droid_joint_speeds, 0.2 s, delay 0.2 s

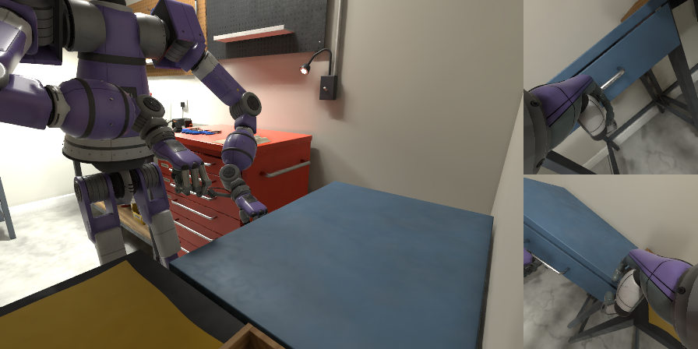R joints 67 32 -102 124 7 -86 97, 360 -25 923, 13 2 -99, 99 9 13, 15, tips 17 26 107, 17 68 108, 6 43 74, -10 40 66. L joints 37 46 -93 88 -49 -42 120, 375 178 738, 34 -7 -94, -92 20 -34, 0, tips 18 -39 106, 19 -51 107, 7 -43 69, -10 -42 61. Torso joints 534. Base. Camera 865 -380 1156, -62 73 -28, 76 65 1

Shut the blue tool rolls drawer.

[0.01, 0.00, 0.01, -0.02, 0.02, 0.02, -0.01, 0.85, 0.000, 0.000, 0.000, 0.000, 0.000, 0.000, 0.000, 0.000, 0.000, 0.000, 0.000, 0.000, 0.11, -0.03, -0.09, -0.05, 0.05, 0.01, 0.04, 1.00, 0.000, 0.000, 0.000, 0.000, 0.000, 0.000, 0.000, 0.000, 0.000, 0.000, 0.000, 0.000, -0.002, -0.002, 0.000, 0.00]
